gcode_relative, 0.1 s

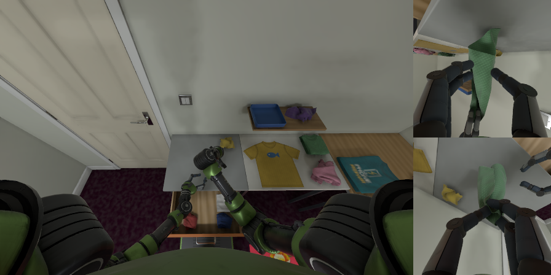R 477 -51 1070, 29 -2 -96, -59 78 -20, 0, tips 0 8 140, 12 17 143, -12 9 149. L 406 32 919, 67 -62 -40, 68 73 0, 30, tips 0 24 145, 12 -23 147, -12 -23 147. Base. Head 0 55. Camera 104 1 1816, 57 0 -82, 0 -100 0

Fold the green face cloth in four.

T1 G91 G1 X0.8 Y-0.5 Z-0.1 A-0.1 B0.3 C3.0 S0.0
T2 G91 G1 X0.3 Y-0.4 Z-0.9 A0.0 B0.0 C0.0 S30.5
